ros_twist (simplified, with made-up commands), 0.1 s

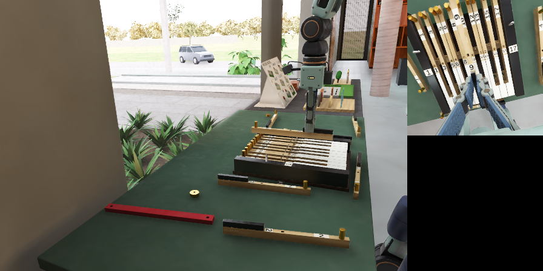R 344 -66 119, 0 -1 -100, 0 -100 1, 9. Base. Camera 243 867 405, 42 -85 -32, -90 -43 -5

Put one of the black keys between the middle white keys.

twist: {linear: {x: 0.002, y: 0.011, z: -0.048}, angular: {x: 0.01, y: -0.02, z: 0.05}}
gripper: {position: 0.000}
cmd_vel: {linear: {x: 0.000, y: 0.000}, angular: {z: 0.00}}
